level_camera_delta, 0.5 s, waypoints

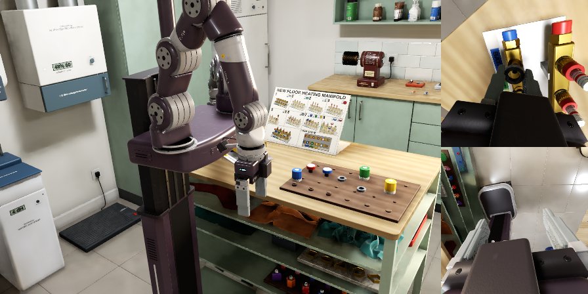R 52 490 855, 0 100 0, -48 0 -88, 94. L -54 644 1942, -1 100 7, 99 0 13, 32. Base. Camera 759, -2 37 93, 100 6 0

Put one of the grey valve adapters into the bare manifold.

R500500500 L500504501500500500490 B500500500
